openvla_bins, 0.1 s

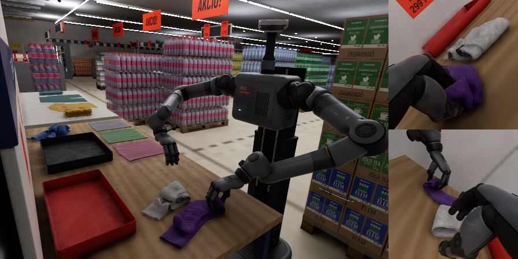R -102 141 1018, 12 99 -1, 45 -6 -89, 50, tips 17 13 123, 27 80 125, 6 80 125, -16 80 121. L 79 281 856, -28 94 22, 92 20 33, 13, tips 17 -31 124, 25 -60 125, 6 -61 125, -14 -59 121. Base. Camera 537, 4 -96 -29

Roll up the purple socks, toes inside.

128 128 128 128 128 128 134 128 128 128 128 128 128 128 128 128 128 128 128 128 128 128 128 128 128 0 129 126 127 128 130 128 128 129 128 128 128 128 128 128 128
